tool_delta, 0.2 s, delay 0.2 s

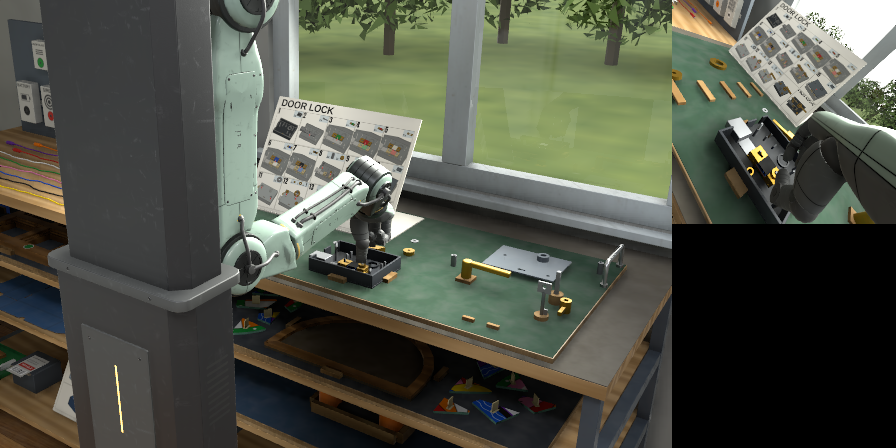R 69 679 1527, 0 100 8, 19 -8 98, 5, tips 23 39 128, 24 74 130, 8 52 88, -13 49 79. Base. Camera 735, 0 37 93, 100 -1 0

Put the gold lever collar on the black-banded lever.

R500500494500500500500t500499502i500501503m500500501r500500500 B500500500
